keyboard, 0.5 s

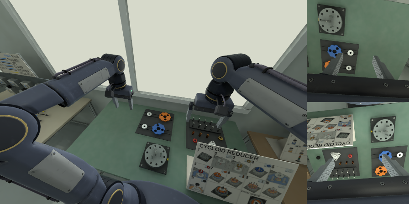R 203 333 265, 0 100 0, -97 0 25, 110. L -154 367 394, 0 100 1, -98 0 20, 69. Base. Camera 762, 0 65 76, 100 0 0

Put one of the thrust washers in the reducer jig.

L> d35 f59 w89 i2 q7 x7
